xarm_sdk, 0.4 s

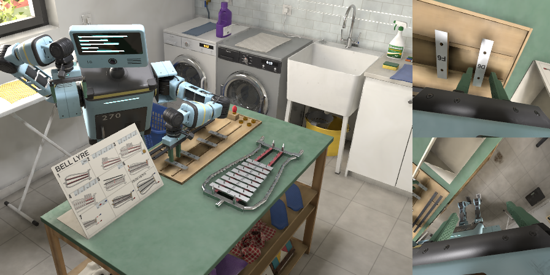R 361 -238 385, 0 0 -100, 0 -100 0, 110. L 469 167 60, 0 0 -100, 53 -85 0, 38. Base. Camera 2046 -290 1145, -80 31 -51, 36 93 0
right.set_servo_cartesian([361.4, -237.8, 385.3, 179.9, 0.1, 0.0])
right.set_gripper_position(850)
left.set_servo_cartesian([469.4, 166.7, 59.7, -180.0, 0.3, 32.0])
left.set_gripper_position(295)
base.move(0.0, 0.0, 0.0)

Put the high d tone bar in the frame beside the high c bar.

right.set_servo_cartesian([361.2, -237.8, 385.3, 179.9, 0.1, 0.0])
left.set_servo_cartesian([470.6, 167.4, 55.3, -180.4, 0.2, 32.0])
